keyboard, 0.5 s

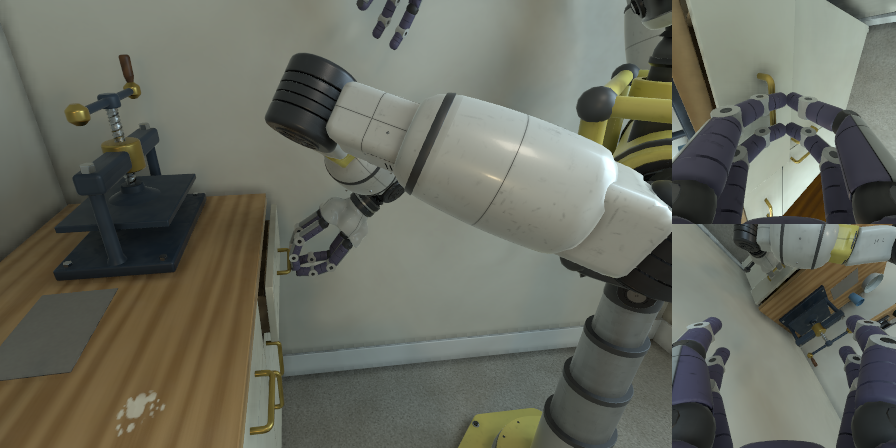R 87 -11 1030, -56 82 -9, -41 -37 -84, 202, tips 29 -117 235, 29 116 235, -29 116 235, -29 -116 235. L -114 608 941, -73 68 -9, 67 74 7, 0, tips 29 15 234, 29 -7 233, -29 -7 231, -29 14 235. Camera 1350, -1 46 89, 100 1 0

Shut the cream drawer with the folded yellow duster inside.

L> a28 s4 thumb 0 1 0 ring 0 1 0
